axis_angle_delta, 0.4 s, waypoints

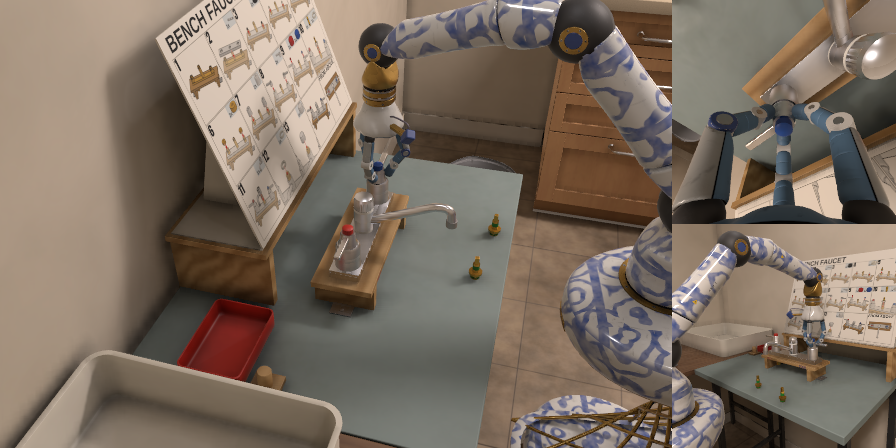R 583 -150 142, 0 2 -100, 98 20 0, 22, tips 0 -20 147, 17 9 147, -16 9 147. Base. Camera 463 954 871, 14 -78 -61, -99 -17 -2

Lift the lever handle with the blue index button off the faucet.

position: -0.2 -0.5 4.5; rotation: 0.00 0.00 -1.00 6.4; gripper: 0.5; thumb: 0.0 1.1 -0.5; index: -1.5 -0.8 -0.9; middle: 1.4 -0.8 -0.8
base: 0.0 0.0 0.0
